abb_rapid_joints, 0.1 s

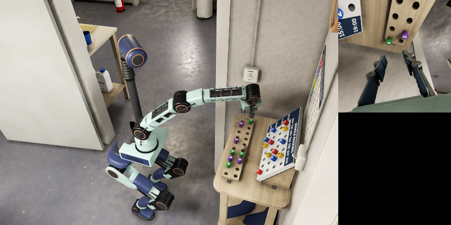R joints -3 40 19 46 16 91 78, 595 250 947, -9 47 -88, -86 -48 -17, 45. Torso joints 102. Base. Camera 748 -1003 2115, -34 65 -68, 92 38 -10
MoveAbsJ [-3.2,40.3,19.3,46.3,15.7,91.3,77.5], vmax, fine, tool0;
g_MoveTo 45.1;
Set_torso [101.6];
Set_base [0.0,0.0,0.0];

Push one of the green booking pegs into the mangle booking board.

MoveAbsJ [-8.0,42.2,16.6,43.8,8.6,92.2,75.3], vmax, fine, tool0;
